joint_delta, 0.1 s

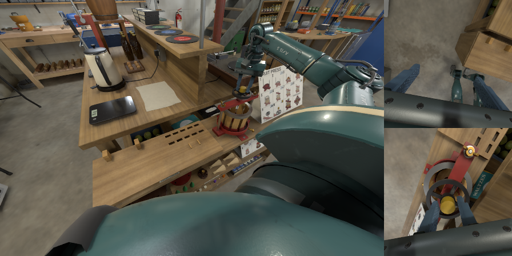R joints 72 82 -58 82 -94 103 57, 404 -556 254, 0 0 -100, 85 53 0, 37. L joints 133 49 -117 80 -64 102 -153, 482 332 409, 0 0 -100, 0 -100 0, 110. Torso joints 371. Base. Head -35 46. Camera 95 -46 559, 56 -40 -72, -58 -82 0

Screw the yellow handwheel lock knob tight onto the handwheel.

R495499506499498502200500
